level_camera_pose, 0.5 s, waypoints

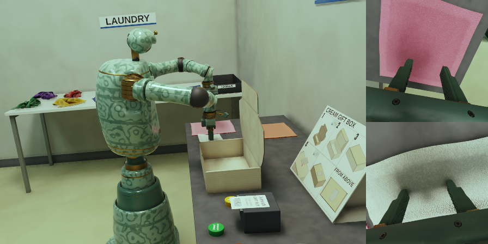R 98 614 1777, 0 100 -1, 2 -1 -100, 67. L 115 505 2053, 0 100 -1, -100 0 -2, 49. Base. Camera 638, -2 27 96, 100 8 0
R525653694500600499502499400067 L529626763500600499400500498049 B500500500

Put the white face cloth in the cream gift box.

R524655694500600499502499400064
